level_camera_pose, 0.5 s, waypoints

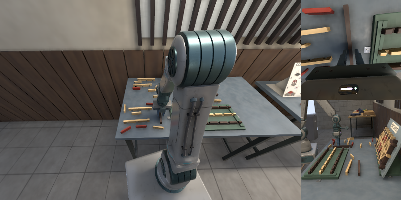R 72 586 417, 0 100 -1, 100 0 2, 24. Base. Camera 622, 0 73 69, 100 0 0
R518646354500600499600500502024 B500500500

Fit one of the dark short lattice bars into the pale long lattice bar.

R518650354500600500600500502024
